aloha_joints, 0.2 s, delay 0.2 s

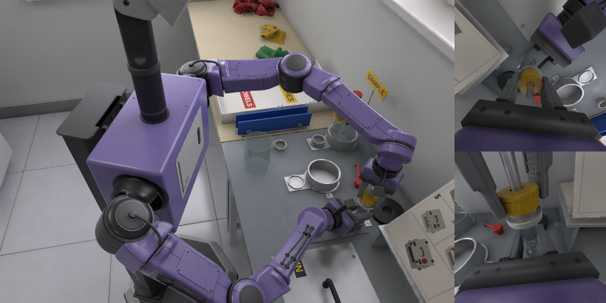R joints 60 16 89 80 -25 35 78, 629 105 85, 77 56 -29, 59 -81 0, 31. L joints 100 16 71 59 78 96 -105, 626 103 164, 1 -1 -100, -90 44 -1, 44. Torso joints 764. Base. Camera 346 -527 962, -15 66 -74, 97 23 0
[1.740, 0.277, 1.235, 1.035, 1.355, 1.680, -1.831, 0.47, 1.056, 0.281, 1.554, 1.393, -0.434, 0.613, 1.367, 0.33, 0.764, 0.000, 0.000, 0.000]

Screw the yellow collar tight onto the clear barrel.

[1.758, 0.261, 1.193, 1.024, 1.396, 1.669, -2.733, 0.41, 1.053, 0.281, 1.557, 1.393, -0.440, 0.611, 1.369, 0.28, 0.764, 0.000, 0.000, 0.000]
